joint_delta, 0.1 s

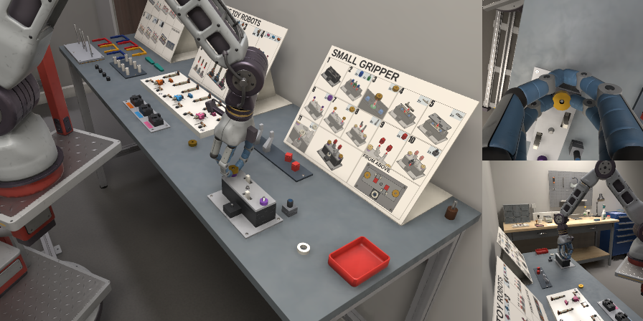R joints -24 32 112 11 46 -60, 683 220 80, -21 6 -98, 25 97 0, 0, tips 19 -3 145, 18 6 146, -18 15 146, -18 -18 146. Torso joints 439. Camera 1029 -471 619, -34 75 -56, 91 41 0

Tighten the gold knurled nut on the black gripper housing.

R506496508525485576500t500532476i500455462m500453465r500547466
